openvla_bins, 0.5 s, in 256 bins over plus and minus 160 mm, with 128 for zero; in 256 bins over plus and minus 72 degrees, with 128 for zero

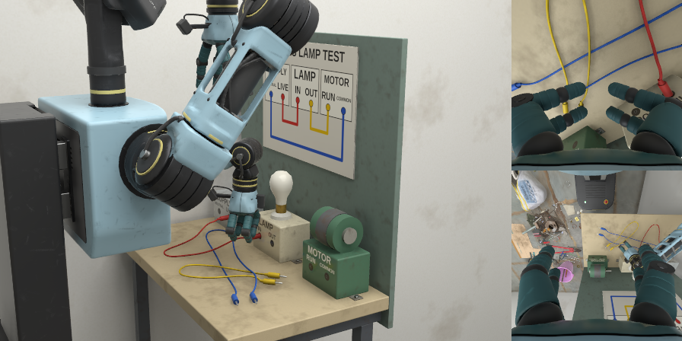R -62 -163 1282, 0 97 24, -50 -21 84, 112, tips 19 -66 131, 19 66 131, -19 66 131, -19 -66 131. L -31 173 1614, -3 97 24, 21 -23 95, 25, tips 19 20 109, 19 -20 109, -19 -20 109, -19 20 109. Base. Camera 635, 0 -97 -25

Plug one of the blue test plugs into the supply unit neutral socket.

128 128 128 128 128 128 255 128 128 128 128 128 128 128 128 128 128 128 128 135 142 75 128 186 141 55 128 128 128 128 128 128 128 128 128 128 128 128 128 128 128
